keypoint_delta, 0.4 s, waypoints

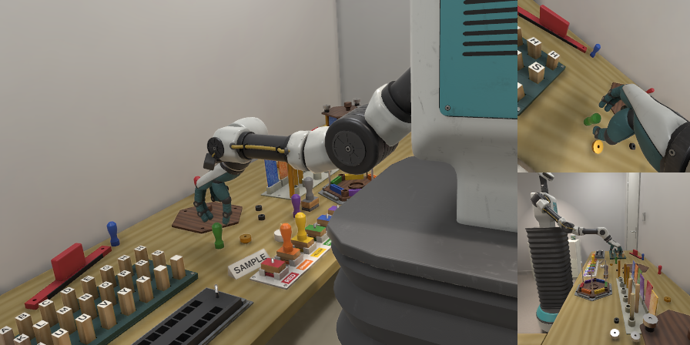R -145 469 1114, 0 100 0, -80 0 60, 39, tips 15 20 124, 24 74 125, 6 74 126, -10 40 66, -21 39 60. Base. Camera 546, -3 32 95, 99 10 0

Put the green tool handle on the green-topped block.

R499527500t500499500i500501500m500500500r500500500l500500500 B500500500
